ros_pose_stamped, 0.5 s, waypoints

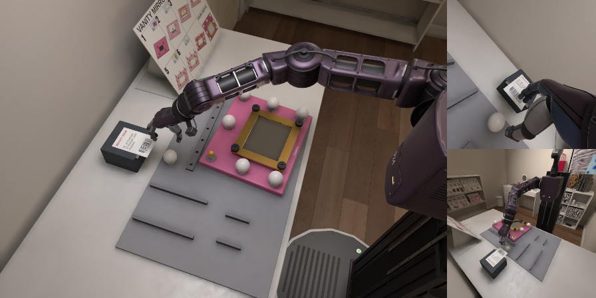R 689 -18 124, 0 0 -100, 98 17 0, 54, tips 13 6 104, 20 72 105, 6 73 105, -8 33 55, -18 33 50. Base. Camera 374 517 943, 15 -55 -82, -95 -32 4
pose: {position: {x: 0.6894, y: -0.0181, z: 0.1245}, orientation: {x: 0.643, y: 0.766, z: -0.001, w: 0.000}}
gripper: {position: 0.0543}
thumb: {thumb_x: 0.0129, thumb_y: 0.0059, thumb_z: 0.1043}
index: {index_x: 0.0197, index_y: 0.0725, index_z: 0.1054}
middle: {middle_x: 0.0057, middle_y: 0.0731, middle_z: 0.1053}
ring: {ring_x: -0.0080, ring_y: 0.0334, ring_z: 0.0553}
little: {little_x: -0.0178, little_y: 0.0328, little_z: 0.0499}
base: {forward: 0.0000, left: 0.0000, turn_left: 0.000}

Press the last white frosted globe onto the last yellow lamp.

pose: {position: {x: 0.6894, y: -0.0174, z: 0.0816}, orientation: {x: 0.643, y: 0.766, z: -0.001, w: 0.000}}
gripper: {position: 0.0545}
thumb: {thumb_x: 0.0129, thumb_y: 0.0060, thumb_z: 0.1043}
index: {index_x: 0.0197, index_y: 0.0723, index_z: 0.1054}
middle: {middle_x: 0.0057, middle_y: 0.0729, middle_z: 0.1053}
ring: {ring_x: -0.0081, ring_y: 0.0335, ring_z: 0.0545}
little: {little_x: -0.0176, little_y: 0.0329, little_z: 0.0500}
base: {forward: 0.0001, left: -0.0001, turn_left: 0.000}
